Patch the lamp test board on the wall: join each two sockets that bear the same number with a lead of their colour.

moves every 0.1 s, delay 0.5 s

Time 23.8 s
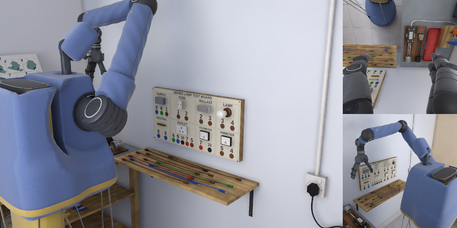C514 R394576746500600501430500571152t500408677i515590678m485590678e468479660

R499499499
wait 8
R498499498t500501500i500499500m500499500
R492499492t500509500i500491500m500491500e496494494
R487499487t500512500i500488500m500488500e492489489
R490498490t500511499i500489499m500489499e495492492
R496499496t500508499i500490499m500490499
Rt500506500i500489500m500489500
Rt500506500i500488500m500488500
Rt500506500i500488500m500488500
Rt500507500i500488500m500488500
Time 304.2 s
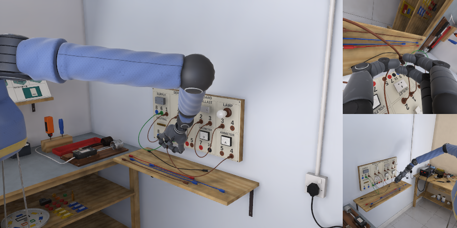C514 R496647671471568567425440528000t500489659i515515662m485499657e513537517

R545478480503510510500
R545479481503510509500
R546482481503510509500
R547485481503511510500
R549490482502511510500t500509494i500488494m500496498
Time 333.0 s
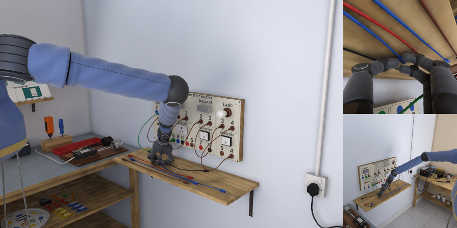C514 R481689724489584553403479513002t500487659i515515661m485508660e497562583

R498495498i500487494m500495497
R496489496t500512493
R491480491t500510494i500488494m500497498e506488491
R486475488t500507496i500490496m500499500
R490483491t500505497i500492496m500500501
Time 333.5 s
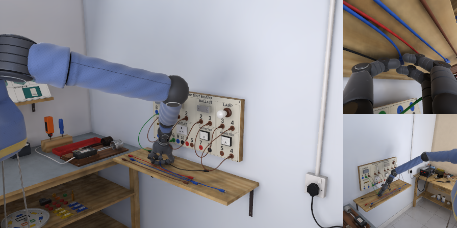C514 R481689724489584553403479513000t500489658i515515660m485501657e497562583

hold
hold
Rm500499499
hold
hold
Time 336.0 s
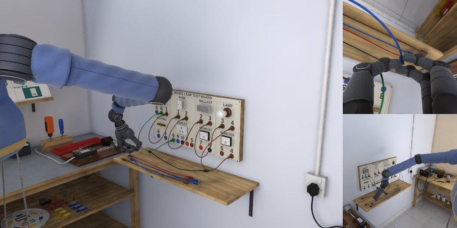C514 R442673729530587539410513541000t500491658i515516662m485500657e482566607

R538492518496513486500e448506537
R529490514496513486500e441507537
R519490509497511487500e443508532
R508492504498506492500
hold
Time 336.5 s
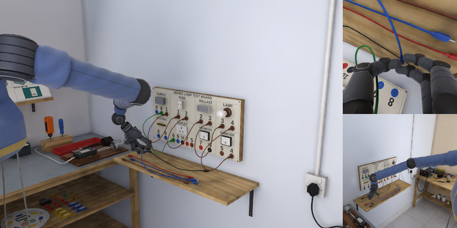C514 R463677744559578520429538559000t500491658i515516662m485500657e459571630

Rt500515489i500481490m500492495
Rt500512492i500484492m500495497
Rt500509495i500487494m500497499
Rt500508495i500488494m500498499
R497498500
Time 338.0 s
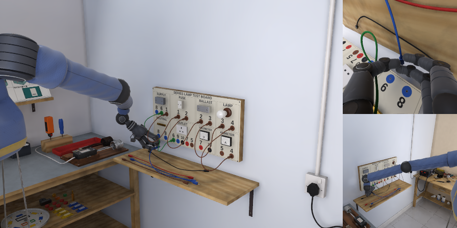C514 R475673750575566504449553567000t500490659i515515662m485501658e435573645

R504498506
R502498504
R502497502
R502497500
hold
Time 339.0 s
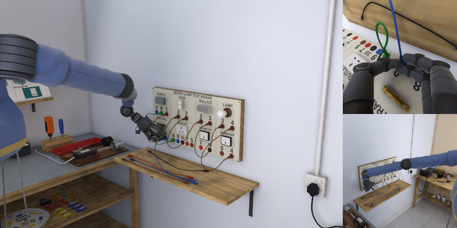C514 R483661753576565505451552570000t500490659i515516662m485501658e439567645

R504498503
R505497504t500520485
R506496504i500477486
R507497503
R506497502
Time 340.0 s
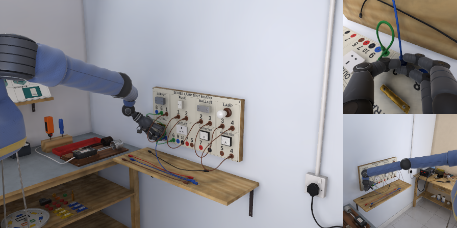C514 R485661755576565505450553569000t500491659i515516663m485499657e437566646

R497497498t500496499i500497496m500514502
R495495498t500491500i500501497m500516502
R491491498t500490501m500517504
R487486498t500494501m500513503
R483483499m500505501
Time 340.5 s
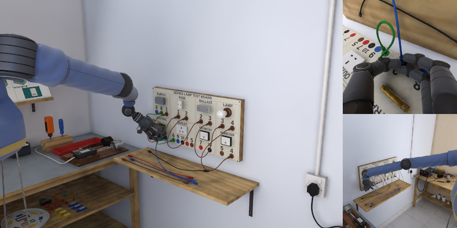C514 R485661755576564506450552569000t500491659i515516663m485499657e438566646

R481482499m500499500
R482488498t500501500
R484495497
R485498497
R484498498e490497506
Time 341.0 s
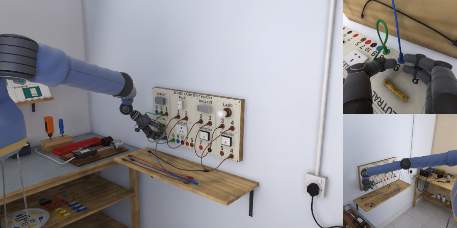C514 R481657755576565506451552570014t500481659i515517660m485519660e438565646

R483499498500500500500e486484512
R484498497e482474517
R486497496e482474516
R482496495e480476516
R473496493e476474517
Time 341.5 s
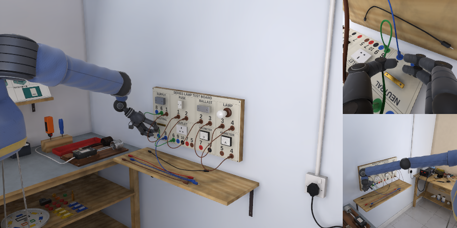C514 R472654754576565506451552570012t500482659i515517660m485517660e436565648

R467496492e471474518
R463496489499501500500e471477515
R460496480e474472513
R461496468500501501500e486468508
R468494458502500503500e508468499
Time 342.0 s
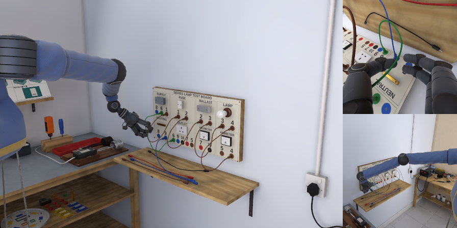C514 R463654753576564507450552570012t500482659i515517660m485517660e430552654

R476494451503499504500e523471492
R486493447504499504500
R490494446504499505500e534479484
R493497443504499505500t500504496e534482482
R504491447505499503500e538485478
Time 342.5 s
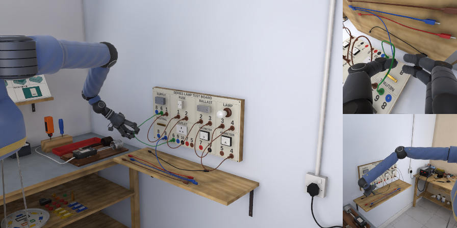C514 R444652741576564507450551570012t500482659i515517660m485517660e420533660

R514492449504499503500e544486472
R521493452504499504500e546487468
R527494455504499504500e549489463
R530495457505498504500t500500501e548491460
R533496459505498504500
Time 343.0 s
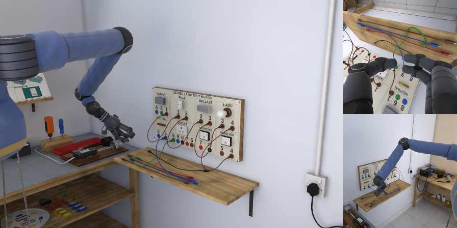C514 R441650715571569515444542572012t500482659i515517660m485517660e439516652

R535496462504498504500
R537497465504498503500e549495444
R539498469504499503500e546497441
R539500473504499503500e546500434
R540502476505498504500e544503429
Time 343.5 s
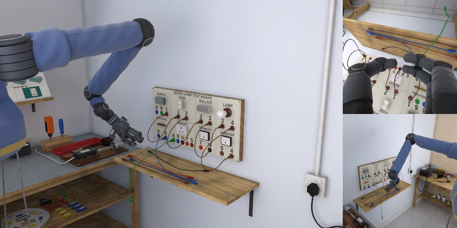C514 R456647687564572525438530573012t500482659i515517660m485517660e464508634

R542505479505498504500e540505426
R544507481504498503500e535509425
R545511484505497503500e530512426
R546515488505497504500e525515426
R544520493505497504500e521529430
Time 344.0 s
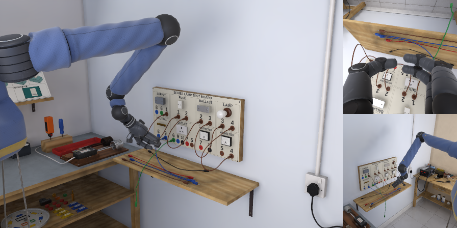C514 R479647670559574532435520573012t500482659i515517660m485517660e490505603

R543525498506497504500e517541435
R536528501506497504500e512543448
R526528504506497504500e507538464
R515523505e503530481
R508517505502499501500e501523492
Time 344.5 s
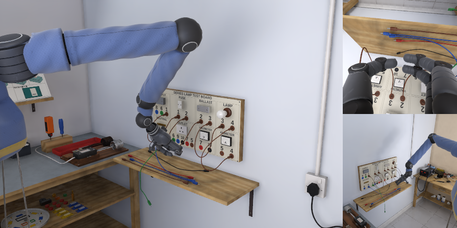C514 R502653662553575539432511572012t500482659i515517660m485517660e507509566

R503509504e500514498
hold
hold
hold
hold
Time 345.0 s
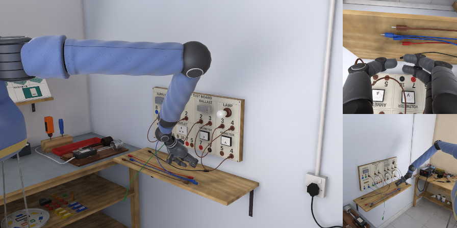C514 R520669664547575547429501570012t500482659i515517660m485517660e513528544

hold
hold
R499498501
hold
hold
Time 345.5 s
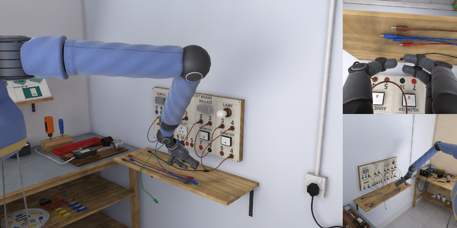C514 R520671664547575548429500570012t500482659i515517660m485517660e513532543

hold
hold
hold
hold
hold
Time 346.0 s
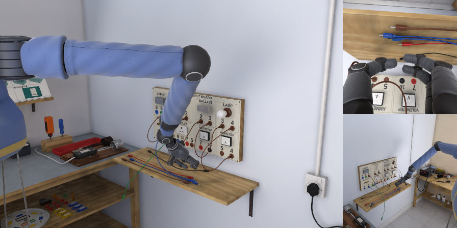C514 R520671665547575548429500570012t500482659i515517660m485517660e513532543

hold
hold
hold
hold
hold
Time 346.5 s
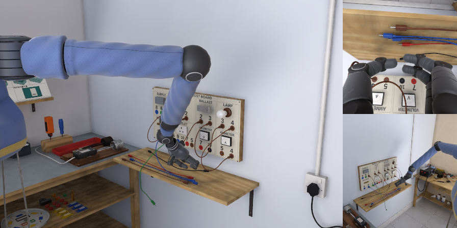C514 R520671665547575548429500570012t500482659i515517660m485517660e513532543

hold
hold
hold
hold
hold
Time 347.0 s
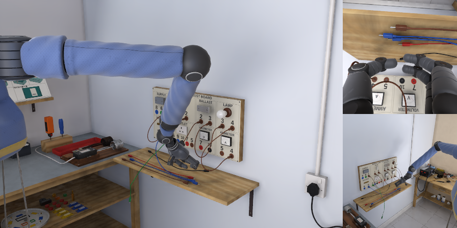C514 R520671665547575548428500570012t500482659i515517660m485517660e513532543

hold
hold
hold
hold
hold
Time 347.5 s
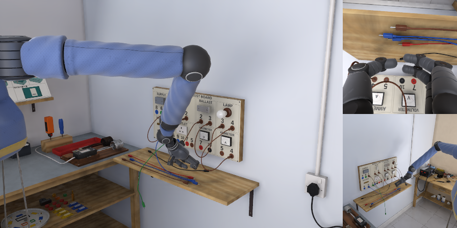C514 R520671665547575548428500570012t500482659i515517660m485517660e513532543

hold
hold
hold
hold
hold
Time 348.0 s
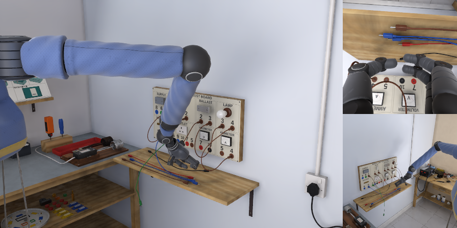C514 R520671665547575548429500570012t500482659i515517660m485517660e513532543

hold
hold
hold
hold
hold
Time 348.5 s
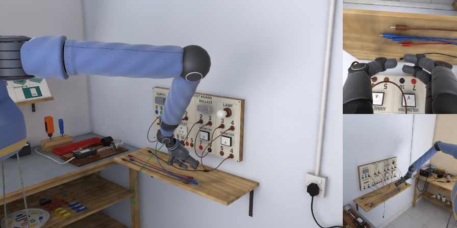C514 R520671665547575548429500570012t500482659i515517660m485517660e513532543

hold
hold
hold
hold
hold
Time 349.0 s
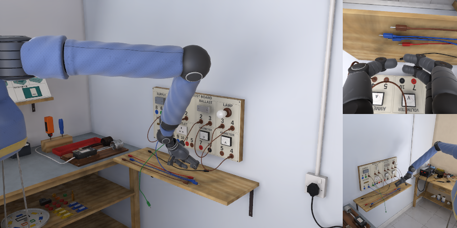C514 R520671665547575548429500570012t500482659i515517660m485517660e513532543

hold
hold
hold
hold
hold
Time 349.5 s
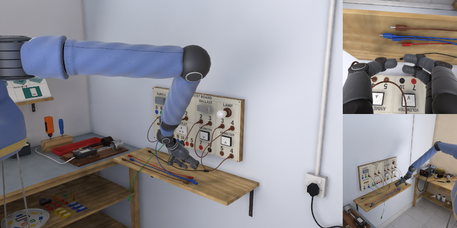C514 R520671665547575548429500570012t500482659i515517660m485517660e513532543

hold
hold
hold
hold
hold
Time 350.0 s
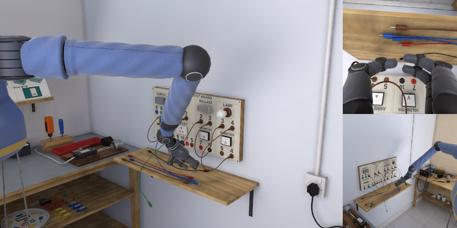C514 R520671665547575548428500570012t500482659i515517660m485517660e513532543

R504516506
R508533512
R507533511
R504523506e497521509
R501513501e498519500
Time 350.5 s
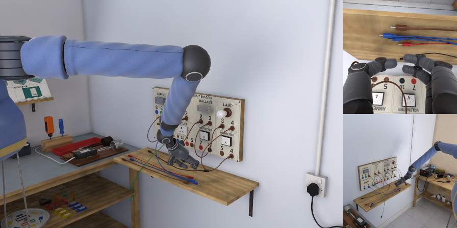C514 R520671665547575548429500570012t500482659i515517660m485517660e513532543

R501507498e499515496
R503501503e499511498
R507500509
R512500514
R514500517
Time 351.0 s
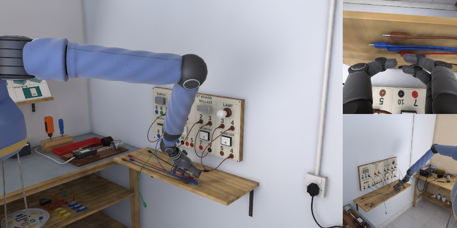C514 R524686670547575547429500570012t500482659i515517660m485517660e511539552

R515499517
R513499516i500500501
R509499512
R505499508
R502500504
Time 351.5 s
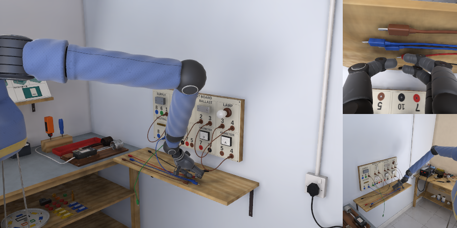C514 R528687674547575548428500570012t500482659i515517659m485517660e510544552

R499501500
hold
hold
R499500499
hold
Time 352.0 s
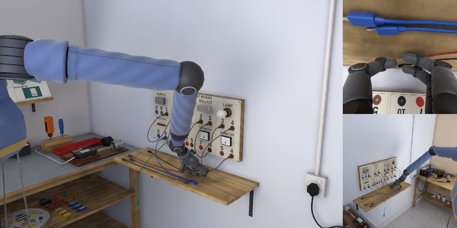C514 R534688682547575548428500570012t500482659i515517660m485517660e509546558

hold
hold
R497495496
R494489492i500501501e502494494
R487482480e505489482
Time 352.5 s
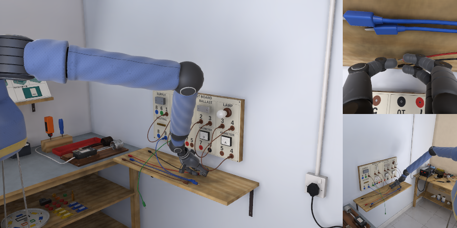C514 R534688682547575548428500570012t500482659i515516660m485517660e509546558

R481479467e507489468
R479485460e506492465
R480494462e504496470
R485503474e501502485
R492510487e500505496
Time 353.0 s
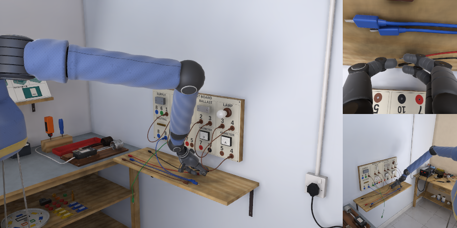C514 R532686679546575548428500570012t500482659i515517660m485517660e509545557

R496511496e499506504
R498508499e499505505
R499502500e499504504
R500498500e500501502
R503497503e499502506
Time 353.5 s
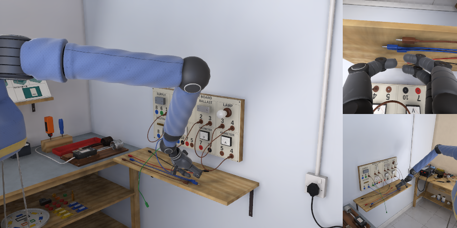C514 R524682662547574548429500570012t500482659i515517660m485517660e512541541

R507498507e499502508
R510500510
R510501512
R511502513
R511502512i500501501
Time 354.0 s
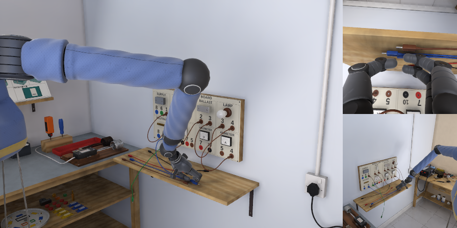C514 R524686661547575548428500570012t500482659i515517660m485517660e512542542

R507501507
R502499502i500503504
R499491498
R497484496501501499500i500504504
R496484498502508501500i500501501e500497502
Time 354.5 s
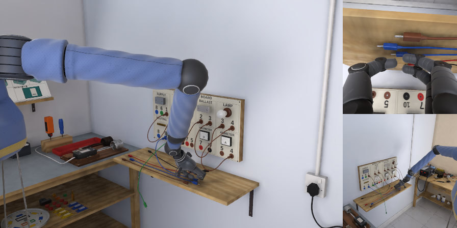C514 R529686668546575548428500570011t500482659i515515658m485517660e511543546

R495488501502515503500i500500499e498501514
R497491503502518503500e497504519
R498493503502519503500i500499499
R498492503502519504500
R497492502502519504500
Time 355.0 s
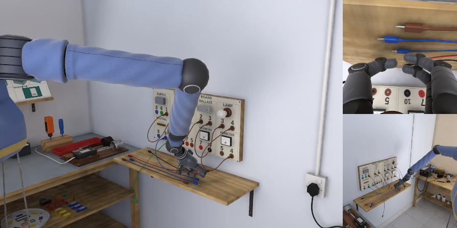C514 R530683668547574547430499571012t500482659i515517661m485517660e512542545

R498491502502519503500
R498492502502519503500
R498492502502519503500e493507526
R497492503502519504500e493506526
R498491504502519504500e492507526
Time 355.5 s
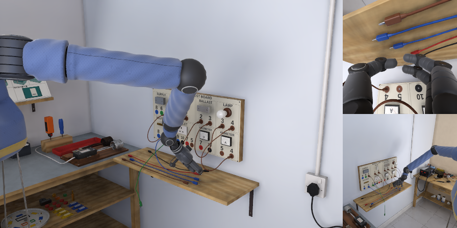C514 R529679670555576535455491589012t500482659i515517660m485517660e510544553

R498492503502519503500e492508525
R498492502502519503500e491508525
R498492502502519503500e491508524
R498491502502519504500e491506523
R498492503502518503500e492505521
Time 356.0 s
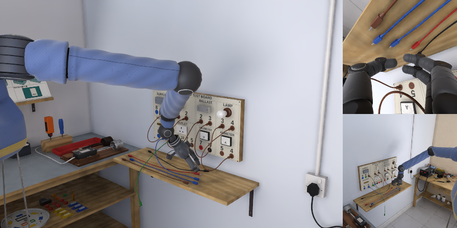C514 R529675671558580518492484598012t500482659i515516660m485517660e507547563

R499494501501511502500
hold
R499498499
hold
hold
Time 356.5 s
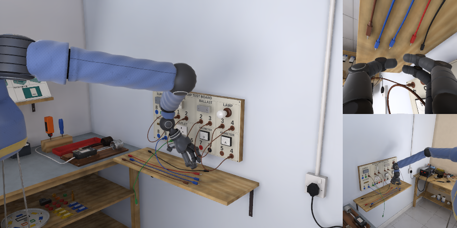C514 R529672672556583503525480595012t500482659i515516660m485517660e504549574

hold
R499498499
R499498498
hold
hold
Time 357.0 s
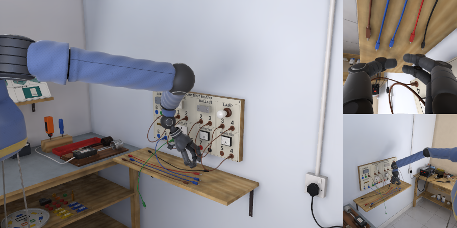C514 R529671672554584498534480592012t500482659i515516660m485517660e502550578

hold
hold
hold
hold
hold
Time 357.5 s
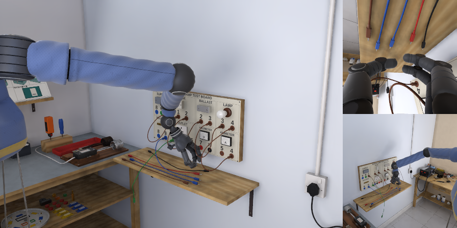C514 R529671672554584498534480592012t500482659i515516660m485517660e502550577

hold
hold
hold
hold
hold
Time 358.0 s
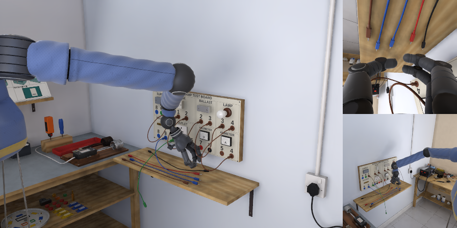C514 R529671672554584498534480592012t500482659i515516660m485517660e502550577

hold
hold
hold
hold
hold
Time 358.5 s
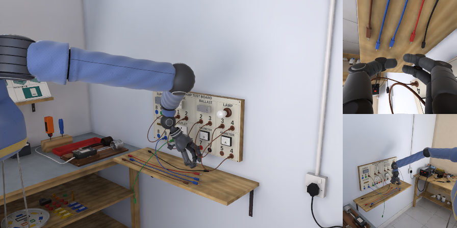C514 R529671672554584498534480592012t500482659i515516660m485517660e502550577

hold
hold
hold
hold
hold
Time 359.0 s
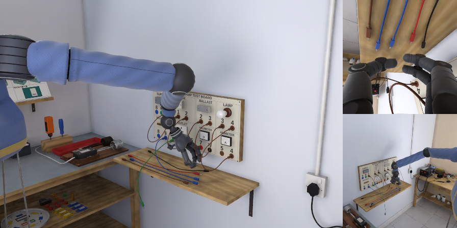C514 R529671672554584498534480592012t500482659i515516660m485517660e502550577

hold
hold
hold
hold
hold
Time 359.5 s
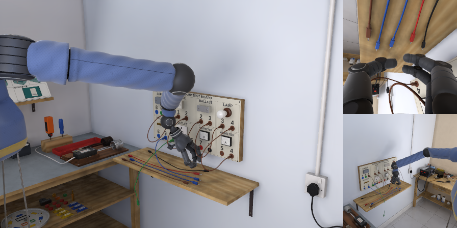C514 R529671672554584498534480592012t500482659i515516660m485517660e502550577

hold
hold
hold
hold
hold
